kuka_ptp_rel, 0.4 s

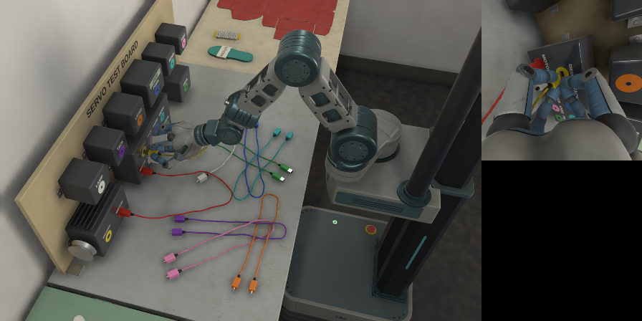R joints -64 60 30 126 0 -36 60, 673 183 937, 87 6 -49, 30 -85 43, 11, tips 0 -23 155, 9 0 150, 0 7 150, -14 0 152. Torso joints 590. Base. Camera 222 992 1932, 15 -63 -76, -97 -24 1

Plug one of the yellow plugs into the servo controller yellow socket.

PTP_REL {A1 -0.09, A2 0.02, A3 1.03, A4 -0.02, A5 -0.10, A6 -2.53, A7 -0.43}
GRIP(0.0)
SET_thumb({thumb_x 0.0, thumb_y -16.0, thumb_z 13.3})
SET_index({index_x 20.4, index_y 0.0, index_z 21.8})
SET_middle({middle_x 0.0, middle_y 20.2, middle_z 21.8})
SET_ring({ring_x -21.3, ring_y -1.5, ring_z 22.0})
